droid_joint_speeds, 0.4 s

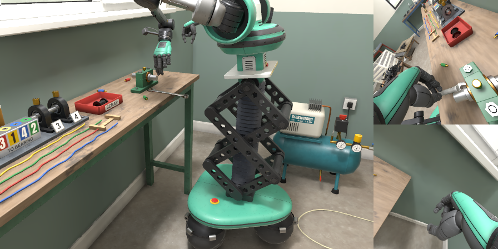R joints 129 104 -117 138 -122 70 -130, 418 -349 966, 6 -1 -100, 98 -17 6, 17, tips 15 24 125, 15 69 125, 6 44 75, -10 40 66, -21 39 60. L joints 118 23 -119 112 -76 100 1, 372 120 892, -5 -3 -100, 17 -98 2, 0, tips 15 -41 125, 24 -55 126, 6 -55 125, -10 -40 65, -21 -39 60. Torso joints 230. Base. Camera -233 1350 1227, 33 -85 -40, -93 -36 1

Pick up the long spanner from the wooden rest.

[0.00, 0.00, 0.00, 0.01, 0.00, 0.01, 0.01, 0.83, 0.000, 0.000, 0.000, 0.000, 0.000, 0.000, 0.000, 0.000, 0.000, 0.000, 0.000, 0.000, 0.000, 0.000, 0.000, 0.04, 0.32, 0.01, 0.22, -0.11, -0.19, -0.07, 0.70, 0.000, 0.049, -0.001, 0.000, -0.045, 0.001, 0.000, -0.041, -0.001, 0.000, 0.000, 0.000, 0.000, 0.000, 0.000, 0.000, 0.000, 0.000, 0.000]
